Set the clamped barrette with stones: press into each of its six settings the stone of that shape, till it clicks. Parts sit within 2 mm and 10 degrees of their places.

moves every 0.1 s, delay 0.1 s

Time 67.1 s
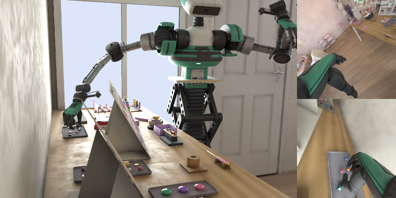C509 R414598589500600499465499406010t518529606i518564608m506543574r490540566l479539559e454500672 L666494585500600501481499598096t515512623i521394624m504394625r487393622l472396602e700501660

R504511500e521545511
R503511500e514528503
R501507500e506511500
R500504500
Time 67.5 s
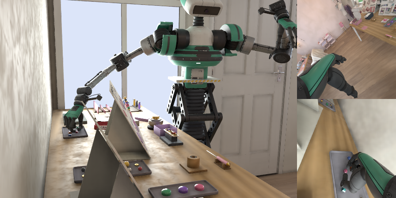C509 R415602589500600499464499407010t518529606i518564608m506543574r490540566l479539559e461516677 L666494585500600501481500598096t515512623i521394624m504394625r487393622l472396602e700500660

hold
hold
Rt500502500i500498500
Rt499505500i500495500
hold
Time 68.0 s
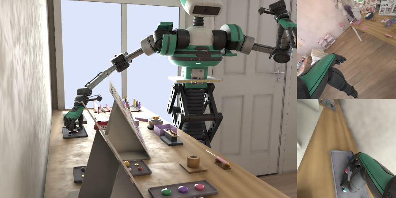C509 R415602589500600499464499407009t518530606i518563608m506543574r490540566l479539559e462517676 L666494585500600501480499598096t515512623i521394624m504394625r487393622l472396602e700500660

Ri501495500
Rt500502500i500495500
Ri501495500
Rt500499499i500499499
Rt501502498i501497498m500500497r500500498l501501498
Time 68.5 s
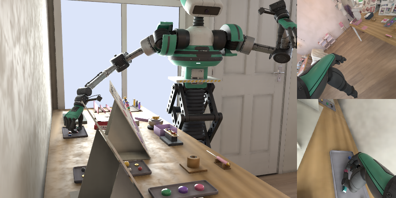C509 R415602589500600499464499407002t517533607i518558609m506543574r490540566l479539559e462517676 L666494585500600501481499598096t515512623i521394624m504394625r487393622l472396602e700500660

Ri500498498r500500497
Rt501504499i501497499m500500497l501500497
Rm500500497r500500497l500500497
Rm500500497
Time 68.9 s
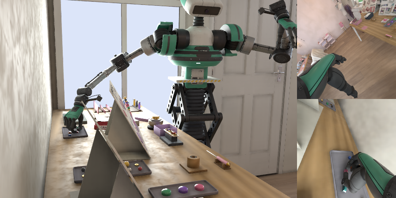C509 R415602589500600499464499407002t518534606i519558608m506543571r491540563l479539557e462517676 L666494585500600501481499598096t515512623i521394624m504394625r487393622l472396602e700500660

Ri500496498m500500497r499500497l500500498
Rm500500497r499500497l500501498
hold
Rm500501498r500501498l500501498
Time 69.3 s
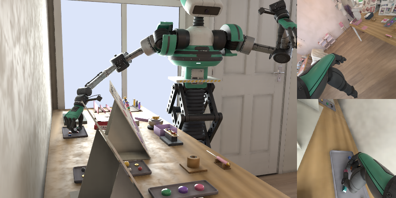C509 R415602589500600499464499407002t518534606i518558608m506543566r490540559l479540554e462517676 L666494585500600501481499598096t515512623i521394624m504394625r487393622l472396602e700500660

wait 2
R499495499m500500499r500502499l500501500
R498488497501499500500
R496474493501497500500
R495461491500495500500
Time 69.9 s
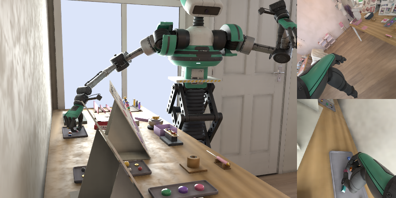C509 R415600589500600500465500406002t518534606i518558608m506544565r490542557l478541552e461516677 L666494585500600501481499598096t515512623i521394624m504394625r487393622l472396602e700500660

R497448488500492500500
R500439486500489500500e493483502
R504435483500486500500e494485499
R509434483500484500500e494486497
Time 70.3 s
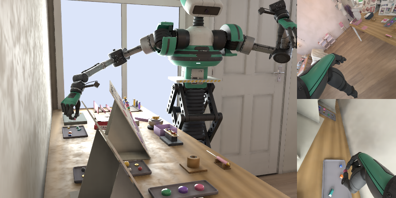C509 R413581584500600500475500403002t518534606i518557608m506544564r490543557l478541552e458509678 L666494585500600501480499598096t515512623i521394624m504394625r487393622l472396602e700500660

R515436482501481500500e494487493
R522438482501479499500
R529441481500478499500
R535444481500477499500
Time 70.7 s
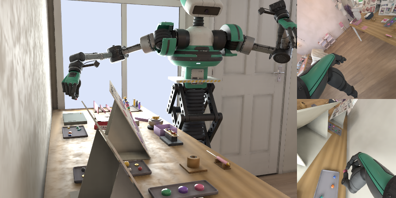C509 R419555577499600500499500400002t518534606i518557608m506544564r490543557l478542552e456503675 L666494585500600501480499598096t515512623i521394624m504394625r487393622l472396602e700500660

R542450481500476499500
R548456481501475499500
R554464481501475500500e496492479
R558471481500476499500e497494479
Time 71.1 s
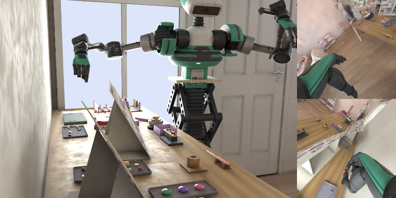C509 R435535570500600500532500405002t518534606i518557608m506544564r490543557l478542552e453498669 L666494585500600501480499598096t515512623i521394624m504394625r487393622l472396602e700500660

R562480482500476499500
R564489483500477499500
R566498484500478499500
R566506485500479499500
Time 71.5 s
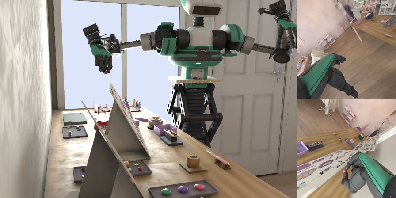C509 R459526563499600500561500421002t518534606i518557608m506544564r490543557l478542552e452494661 L666494585500600501480499598096t515512623i521394624m504394625r487393622l472396602e700500660

R565514486500480499500
R563521486500481499500
R560529487500483499500
R557535488500484499500
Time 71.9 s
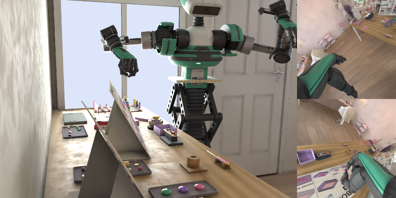C509 R485531557499600500581501441002t518534606i518557608m506544564r490543557l478542552e452488650 L666494585500600501480499598096t515512623i521394624m504394625r487393622l472396602e700500660

R554541490500485499500
R550545491499486500500
R545550491499488500500
R541554492499490499500
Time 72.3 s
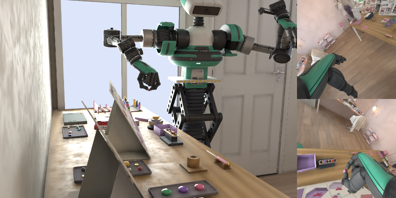C509 R507546552499600501592501461002t518534606i518557608m506544564r490543557l478542552e455482635 L666494585500600501480499598096t515512623i521394624m504394625r487393622l472396602e700500660

R535558493499491499500
R529560494499492499500
R521557495499494500500
R513551497499496500500
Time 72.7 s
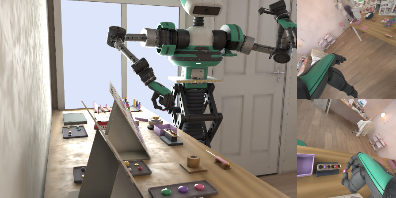C509 R522568549500600501597501474002t518534606i518557608m506544564r490543557l478542552e464483619 L666494585500600501480499598096t515512623i521394624m504394625r487393622l472396602e700500660

R506538498
R502526499
R500514499
R500508500t499502499i500497499m500500501r500500501
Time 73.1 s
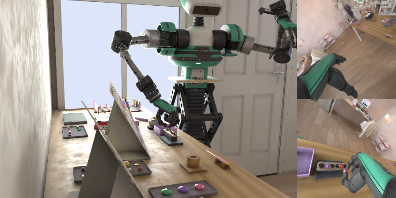C509 R526585548500600501597500478002t518534606i518557608m506544564r490543557l478542552e470490611 L666494585500600501481499598096t515512623i521394624m504394625r487393622l472396602e700500660

R499504499i500498499m500500502r500499502l501499501
Rr500499502l501499502
Rm500500502r500499502
hold
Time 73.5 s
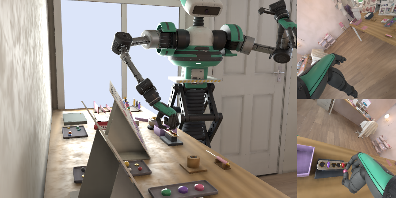C509 R526587548500600500597500477002t517534606i518558608m506544566r490542559l479541553e471491611 L666494585500600501480499598096t515512623i521394624m504394625r487393622l472396602e700500660

hold
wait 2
R501500501
R503501503
R504501505
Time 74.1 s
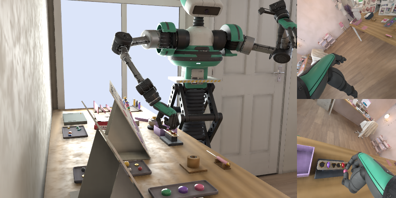C509 R527587549500600500597500477002t517534606i518558608m506544567r490541560l479540554e471491611 L666494585500600501480499598096t515512623i521394624m504394625r487393622l472396602e700500660

R504501505
R504501504
R504502504500500499500
R504502505
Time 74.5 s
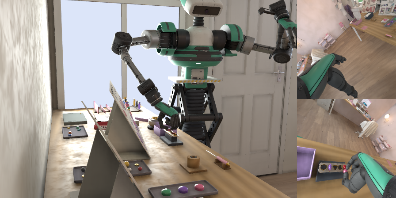C509 R528588550500600500597500477002t517534606i518558608m506544567r490541560l479540554e470491611 L666494585500600501481499598096t515512623i521394624m504394625r487393622l472396602e700500660

R503501505
R504501505
R504501504
R505502504
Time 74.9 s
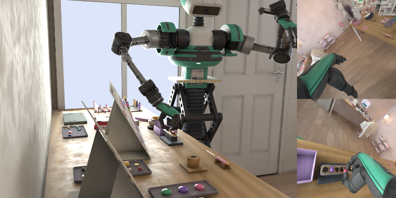C509 R530588552501600500597499477002t517534606i518558608m506544567r490541560l479540554e470491612 L666494585500600501481499598096t515512623i521394624m504394625r487393622l472396602e700500660

R504502504
R503503504
R502503503
R502503502
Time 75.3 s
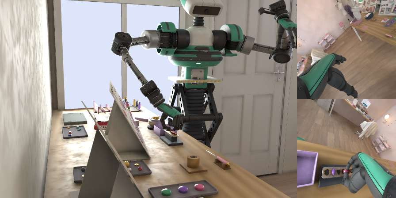C509 R531590554500600500597500477002t517534606i518558608m506544567r490541560l479540554e470491612 L666494585500600501481499598096t515512623i521394624m504394625r487393622l472396602e700500660

R501503501
R500503500
R500503500
R500503500
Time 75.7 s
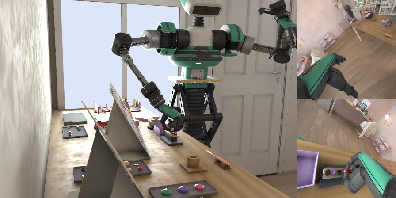C509 R532591554501600500597500477002t517534606i518558608m506544567r490541560l479540554e470492611 L666494585500600501481499598096t515512623i521394624m504394625r487393622l472396602e700500660

R500503500
R500503501
R500504501
R500505500
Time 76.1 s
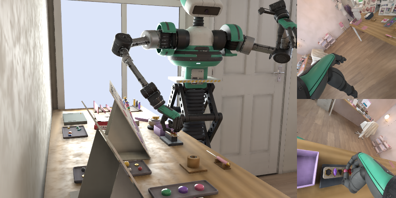C509 R532592554501600500597499477002t517534606i518558608m506544567r490541560l479540554e471493611 L666494585500600501481500598096t515512623i521394624m504394625r487393622l472396602e700500660

Rt501502499i501497499
R500500500i501496499m500500499r500500499l500500499
Rt501503499r500501498
Rm500500498l500501498
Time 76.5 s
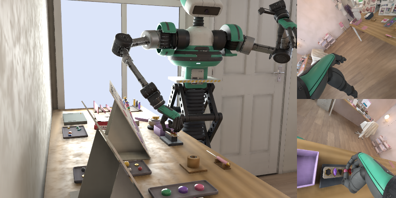C509 R532591554501600500597499477002t517534606i519558608m506544567r490541559l479540554e471493611 L666494585500600501480499598096t515512623i521394624m504394625r487393622l472396602e700500660

hold
hold
hold
hold
R501500501500500501500t500501499i500498499
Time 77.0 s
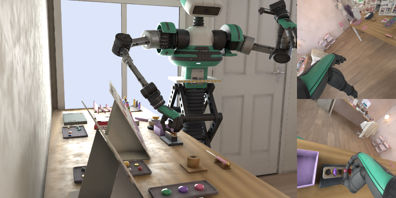C509 R532592554501600500597499477002t517534606i519558608m506544565r490542558l478541552e471493611 L666494585500600501480499598096t515512623i521394624m504394625r487393622l472396602e700500660

Rt500499500i500501500
R501498501
R500493501t500498500i500502500
R499486501t500497500i500503500
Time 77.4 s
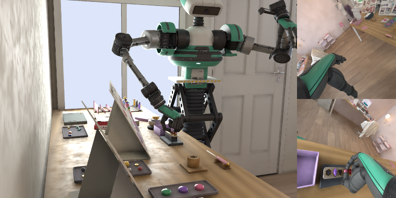C509 R532591554500600500597500477004t517533606i519558608m506544565r490542558l478541552e471492611 L666494585500600501481499598096t515512623i521394624m504394625r487393622l472396602e700500660

R495474502500501500500t500496500i499505500m500500502r500500502l500500502
R491462503500503500500t500498500m500499505l500499504
R484450506500506500500i499503500m500500506r500497504
R477444510500508500500m500500506r500498504l501498503
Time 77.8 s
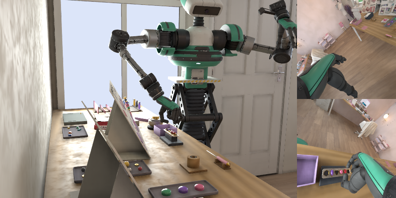C509 R529579555500600500597500475009t517529606i518563608m506543569r490542560l478541555e466488616 L666494585500600501481499598096t515512623i521394624m504394625r487393622l472396602e700500660

R469443513500510500500l501499503
R464445514500512500500r500500502
R460448515501514500500m500500501r500500502l500500502
R456451515501515500500m500500501r500500502
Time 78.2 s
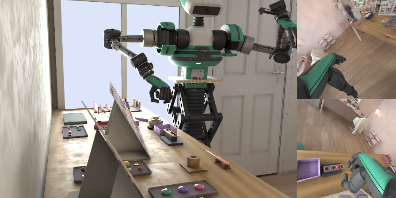C509 R517557560500600499592500460010t517529606i518564608m506543573r490540564l479539558e456484635 L666494585500600501481499598096t515512623i521394624m504394625r487393622l472396602e700500660

R453454515501517500500e491514554
R450457516501518500500
R447462517501519500500
R443466517501521500500
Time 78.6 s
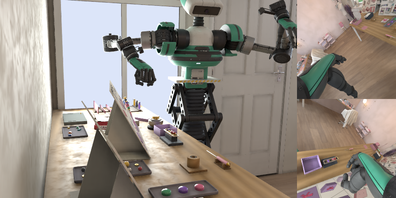C509 R498539567500600499580499440010t517529606i518564608m506543574r490540566l479539559e451489657 L666494585500600501481499598096t515512623i521394624m504394625r487393622l472396602e700500660

R441471517501523500500e504510539
R439476517501524500500e506511534
R437483518501525501500e507509531
R435487519501526501500e508506529
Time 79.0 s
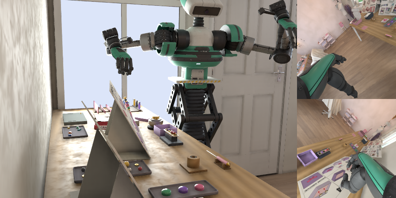C509 R474528574501600499557499418010t517529606i518564608m506543574r490540566l479539559e453494673 L666494585500600501481499598096t515512623i521394624m504394625r487393622l472396602e700501660

R435496520501528501500e508504526
R435502520501529500500e508502525
R436513521501530500500e508501523
R438518521500530501500e509503522
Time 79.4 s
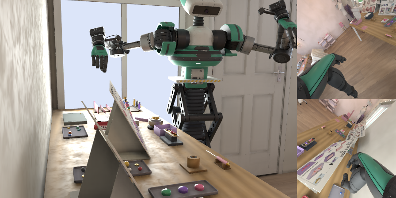C509 R449527582501600500521500402010t517529606i518564608m506543574r490540566l479539559e456496684 L666494585500600501480499598096t515512623i521394624m504394625r487393622l472396602e700500660

R443527522500530501500
R447534523500529501500
R451541523500528501500
R455546523500527501500e507507510
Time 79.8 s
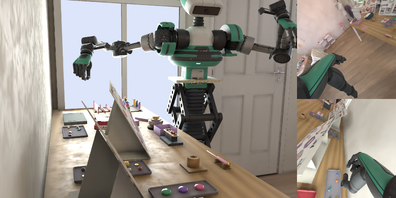C509 R426539591501600500480500402010t517529606i518564608m506543574r490540566l479539559e460497692 L666494585500600501481499598096t515512623i521394624m504394625r487393622l472396602e700500660

R460550523500525501500e506509507
R465553523500524501500e505511504
R470557523500522501500e503507502
R474559522500521501500e498501496
